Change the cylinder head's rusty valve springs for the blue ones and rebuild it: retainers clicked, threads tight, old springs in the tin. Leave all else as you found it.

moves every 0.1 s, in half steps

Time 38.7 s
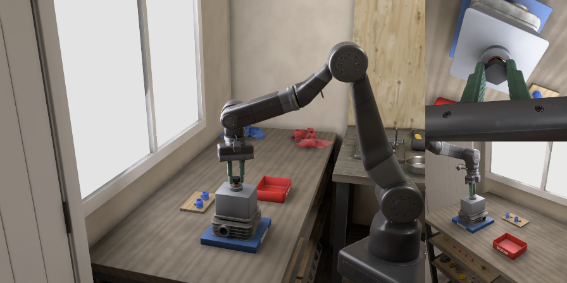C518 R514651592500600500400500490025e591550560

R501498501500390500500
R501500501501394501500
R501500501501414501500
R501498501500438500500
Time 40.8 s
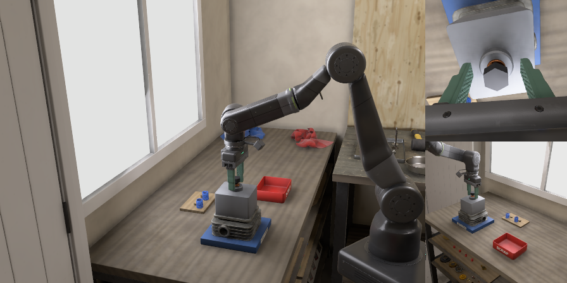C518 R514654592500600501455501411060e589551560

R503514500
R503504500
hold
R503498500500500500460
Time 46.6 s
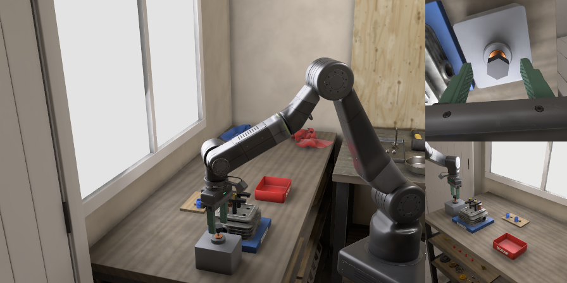C518 R498669551500600500449500414060e575558544

R508462518500566500500
R510476522500588500500
R511486526500600500500
R511488526500606500500
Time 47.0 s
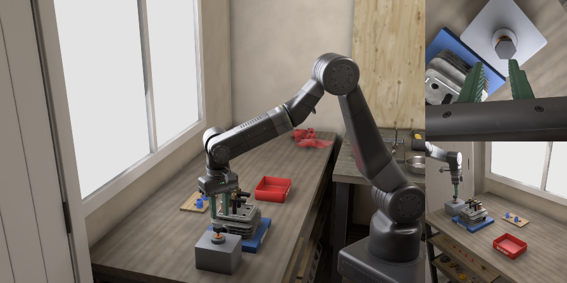C518 R500661555500600500407500462030e579555547

R513486528500608500500
R513486528501608501500
R514488526501608501500
R513488525500610500500
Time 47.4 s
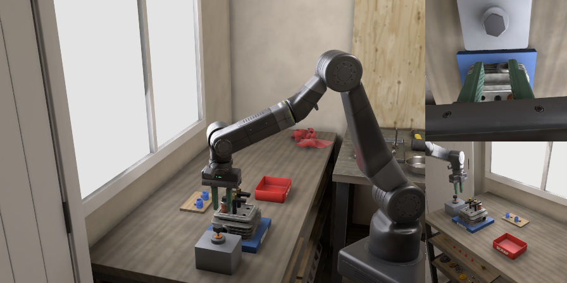C518 R502659561500600500409500541030e582554549

R511486526500610500500
R511486526500608500500
R513486528500608500500
R513486528500608500500
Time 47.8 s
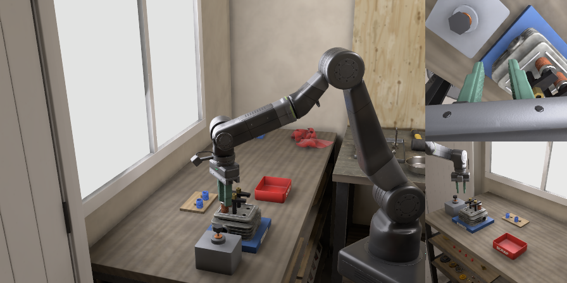C518 R504656567500600500468500595030e584552551

R511488526500608500500
R511490526500610500500
R513490528500610500500
R514492526501608501500
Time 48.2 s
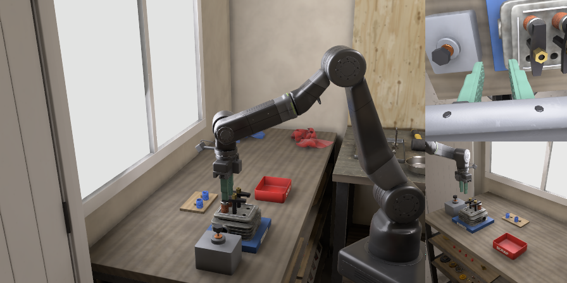C518 R506654572500600500538500593030e586552553

R514496526501608501500
R513498525500608500500
R511498526500608500500
R511498526500610500500
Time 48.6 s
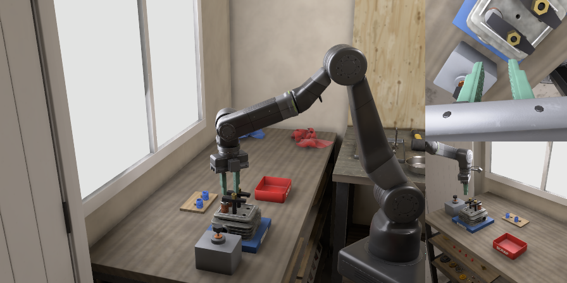C518 R509653578500600500596500527030e587551555

R513498528500610500500
R513498528500608500500
R513500525501602501500
R511500521501590501500
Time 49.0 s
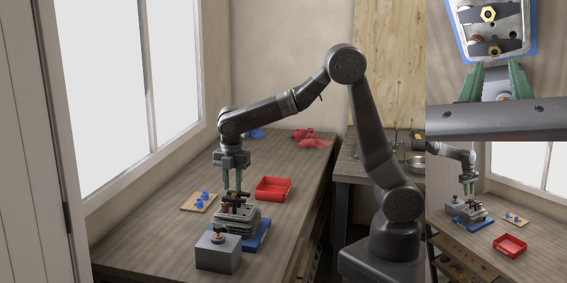C518 R511654584500600500586500449030e588551557

R508500515500568500500
R506502511500542500500
R503502505501520501500
hold
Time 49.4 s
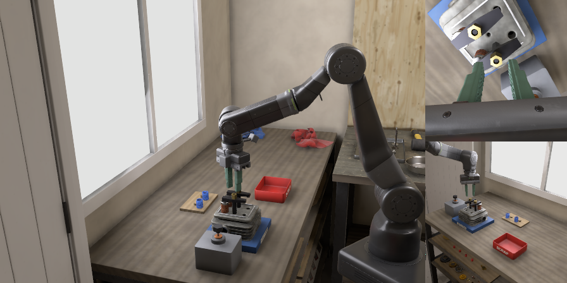C518 R512654586500600500563500422030e588551558

R503498500500502500500
hold
hold
R503508500500500500496
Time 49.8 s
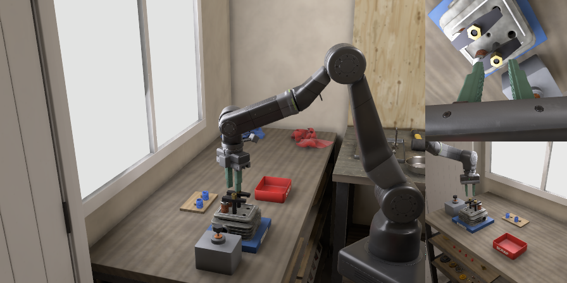C518 R512654586500600500562500421030e588551558

R503518500
R503524500499502501500
R503526500
R503524500
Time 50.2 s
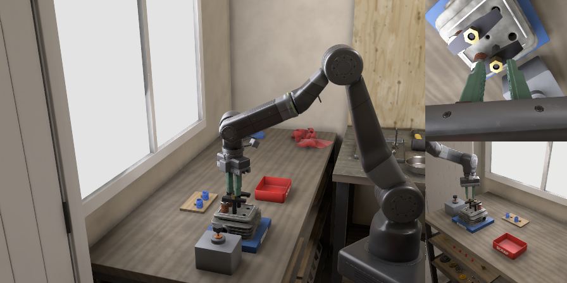C518 R512658586500600500561500421026e586552559

R503518500
R503508500
hold
hold
R503498500500500500474
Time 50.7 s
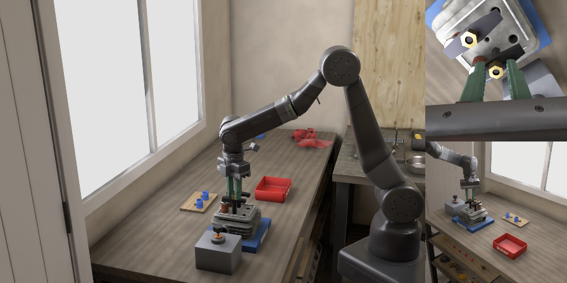C518 R512662586500600500561500421026e585552559

hold
hold
hold
hold
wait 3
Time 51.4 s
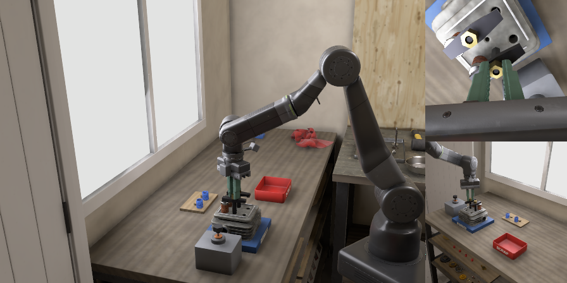C518 R512662586500600500561500421015e585552559

R503500500500454500500
R503498500500410500500
R503498500500392500500
R503498500500390500500
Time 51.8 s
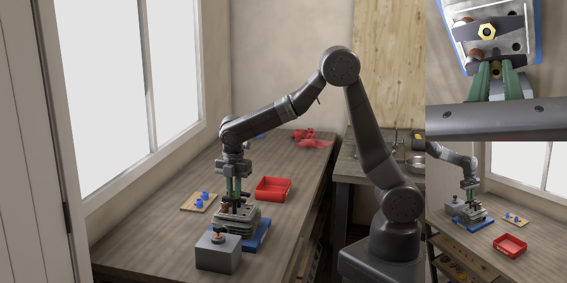C518 R512662586500600500593500463015e585552559

R503498500500392500500
R503500500500392500500
R503500500500390500500
R503500500500390500500
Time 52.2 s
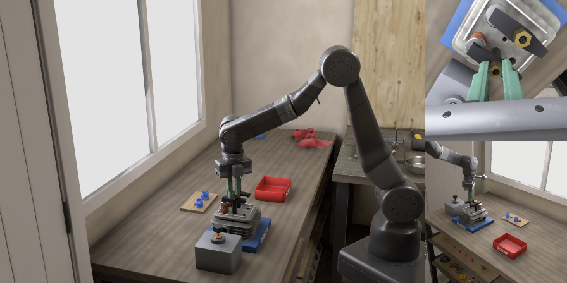C518 R512662586500600500591500543015e585552559

R503498500500392500500
R503498500500392500500
R504498501500390500500
R504498501500390500500
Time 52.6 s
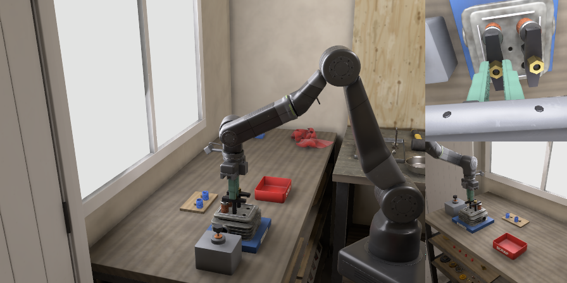C518 R512661586500600500531500595015e585552559

R504498501500390500500
R504498501500392500500
R504498501500392500500
R504498501500390500500
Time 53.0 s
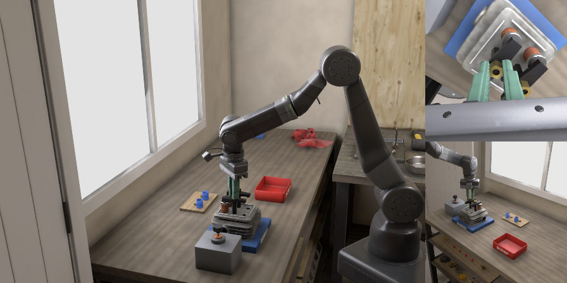C518 R512661586500600500452500588015e585552559

R504498501500390500500
R504498501501392499500
R504498501501392499500
R504498501500390500500
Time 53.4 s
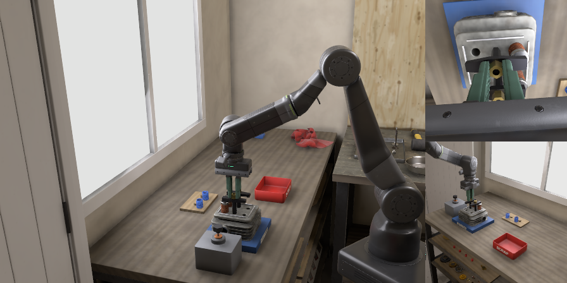C518 R512661586500600500403500525015e585552559

R504498501500390500500
R504498501500392500500
R504498501501392499500
R504498501501390499500
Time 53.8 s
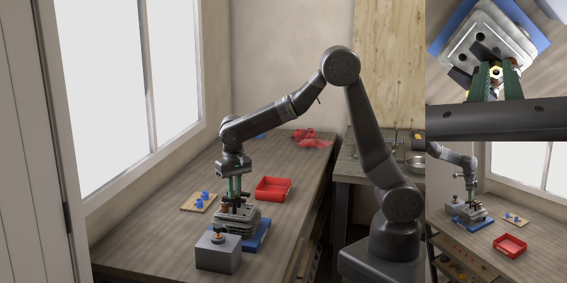C518 R512661586500600500416500446015e585552559

R504498501500390500500
R504498501500398500511
R503498500500436500500
hold
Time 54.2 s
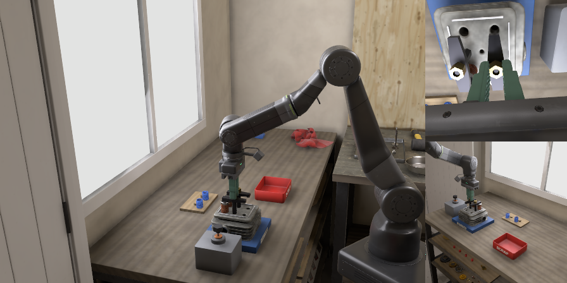C518 R512661586500600500466500406015e585552559

hold
R503500500500500500500
hold
R501498501500508500500
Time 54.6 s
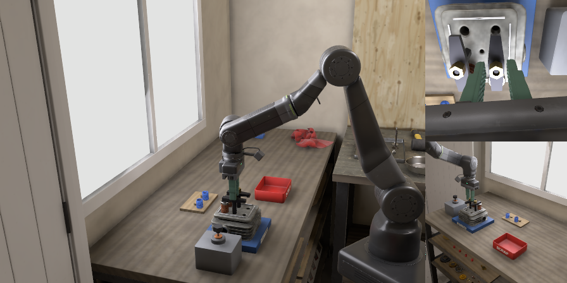C518 R512662586500600500470500405026e585552559

R501498501500546500500
R503498500500584500500
R503498500500602500500
R503498500500608500500
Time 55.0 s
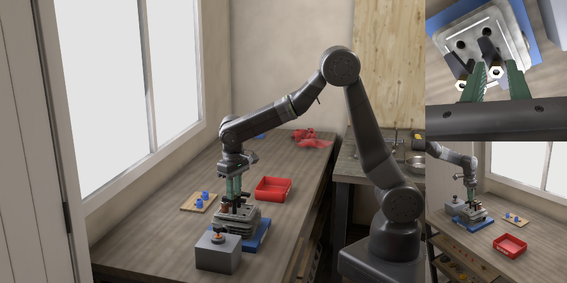C518 R512661586500600500433500425026e585552559

R503498500500608500500
R503498500500608500500
R503498500500608500500
R503500500500608500500
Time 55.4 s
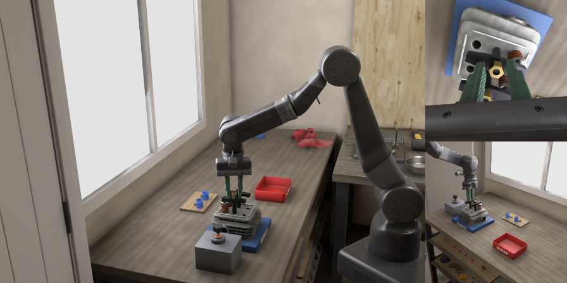C518 R512661586500600500400500497026e585552559

R503500500500606500500
R501498501500606500500
R501498501500608500500
R504498501500608500500
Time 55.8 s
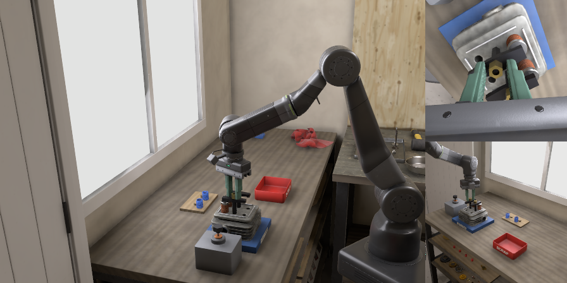C518 R512661586500600500428500570026e585552559

R504498501500608500500
R503498500500608500500
R503498500500606500500
R503498500500606500500
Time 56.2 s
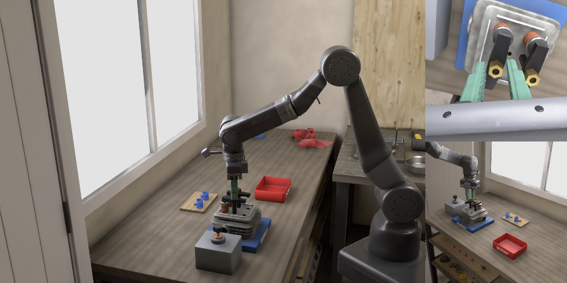C518 R512661586500600500511500599026e585552559

R503498500500608500500
R503500500500608500500
R503500500500608500500
R503498500500608500500
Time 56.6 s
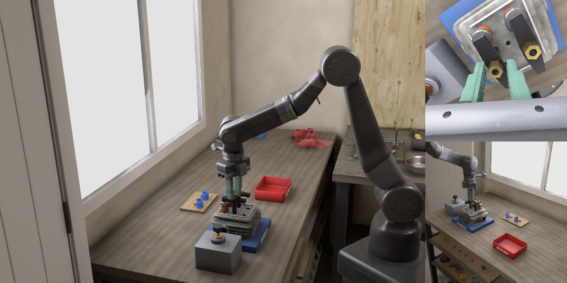C518 R512661586500600500573500569026e585552559

R501498501500606500500
R501498501500606500500
R503498500500608500500
R503498500501608501500
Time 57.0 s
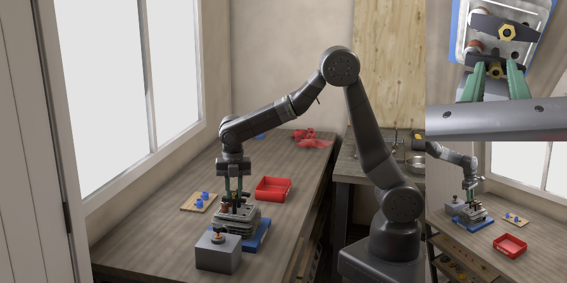C518 R512661586501600500599499485026e585552559

R503498500501608501500
R503498500500600500500
R503500500500562500500
R503500500500522500500
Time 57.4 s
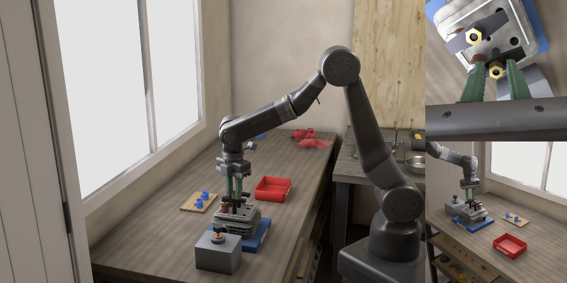C518 R512661586500600500568500427026e585552559

hold
R503498500499500501474
hold
hold
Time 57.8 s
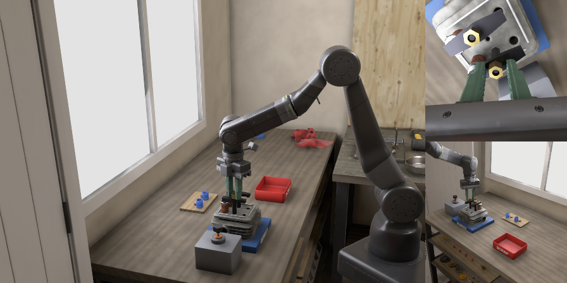C518 R512661586500600500567500426018e585552559

hold
hold
hold
R503498500500456500500
R503498500500414500500
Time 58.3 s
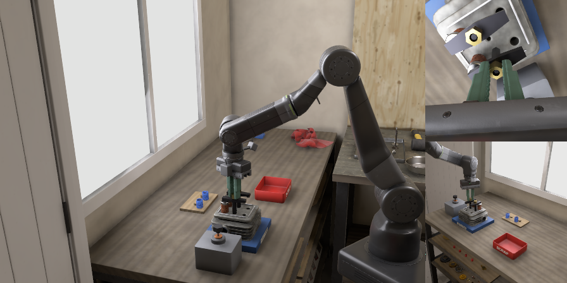C518 R512661586500600500570500429015e585552559

R503498500500398500500
R503498500500396500500
R503498500500396500500
R503498500500396500500
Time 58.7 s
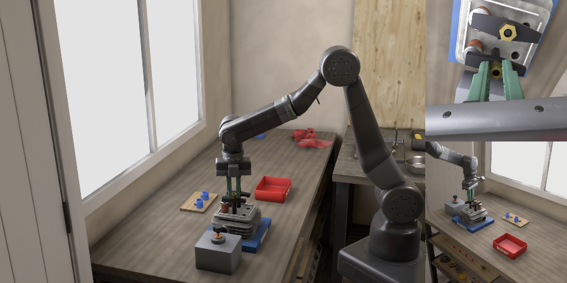C518 R512661587500600500600500506015e585552559

R503498500500396500500
R504498498500396500500
R504498498500396500500
R504498498500396500500
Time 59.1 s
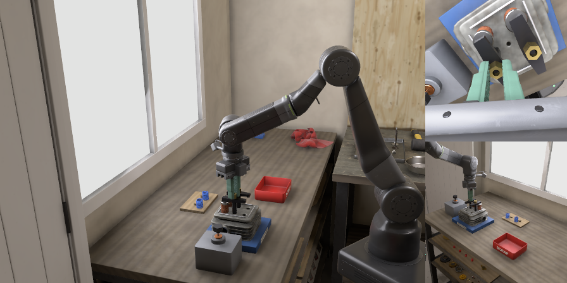C518 R512661586500600500566500575015e585552559

R506498500500396500500
R506498500500396500500
R506498500500396500500
R506498500500396500500
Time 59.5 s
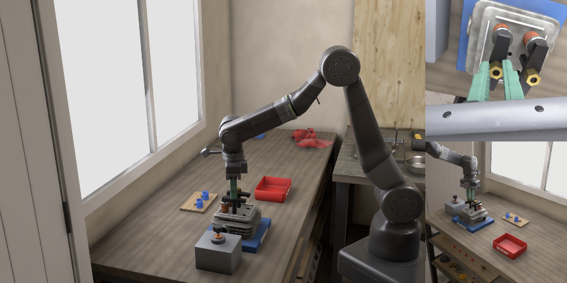C518 R512661586500600500495500600015e585552559

R504498501500396500500
R504498501500396500500
R504498501500398500500
R504498501500398500500
